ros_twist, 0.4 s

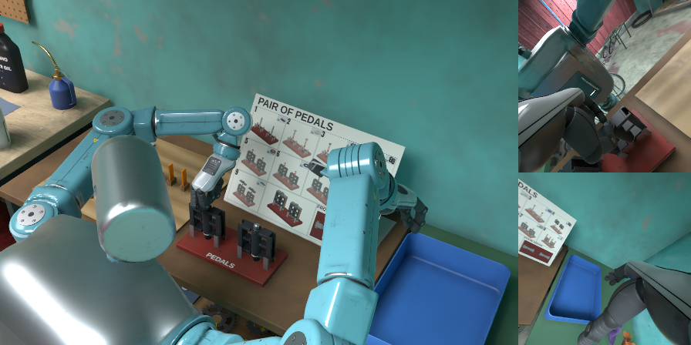R 422 -340 361, 0 0 -100, 97 -26 0, 96, tips 15 -12 123, 21 106 124, 4 106 125. L 471 144 116, 0 -1 -100, 99 10 -1, 2, tips 19 -34 107, 18 -58 108, 6 -45 63. Base. Camera -293 -671 1067, 61 52 -60, 66 -75 1

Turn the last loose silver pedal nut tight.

right_twist: {linear: {x: 0.000, y: 0.000, z: 0.000}, angular: {x: 0.00, y: 0.00, z: 0.00}}
right_gripper: {position: 0.096}
right_thumb: {thumb_x: 0.000, thumb_y: 0.000, thumb_z: 0.000}
right_index: {index_x: 0.000, index_y: 0.000, index_z: 0.000}
right_middle: {middle_x: 0.000, middle_y: 0.000, middle_z: 0.000}
left_twist: {linear: {x: 0.001, y: 0.001, z: 0.000}, angular: {x: 0.00, y: 0.00, z: -0.16}}
left_gripper: {position: 0.000}
left_thumb: {thumb_x: -0.001, thumb_y: 0.007, thumb_z: 0.007}
left_index: {index_x: -0.001, index_y: -0.005, index_z: 0.005}
left_middle: {middle_x: 0.000, middle_y: 0.000, middle_z: 0.000}
cmd_vel: {linear: {x: 0.000, y: 0.000}, angular: {z: 0.000}}
